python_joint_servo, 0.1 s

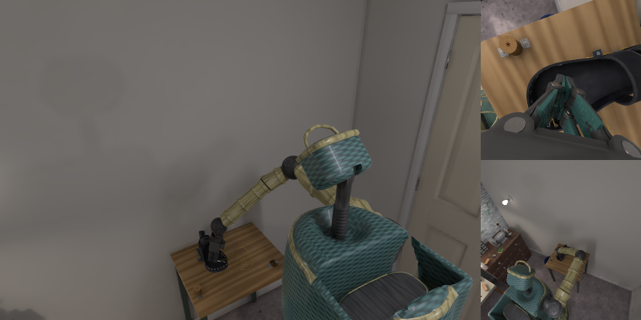R joints 98 1 50 87 -85 -40 27, 731 204 109, 12 19 -97, 83 -55 0, 1. Torso joints 789. Camera -470 522 1313, 82 -35 -45, -42 -91 -5
arm.servo_j([1.708, 0.026, 0.881, 1.516, -1.482, -0.693, 0.473])
arm.gripper.move(0.001)
torso.move(0.789)

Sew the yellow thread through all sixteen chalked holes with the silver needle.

arm.servo_j([1.712, 0.029, 0.876, 1.528, -1.487, -0.688, 0.480])
arm.gripper.move(0.000)
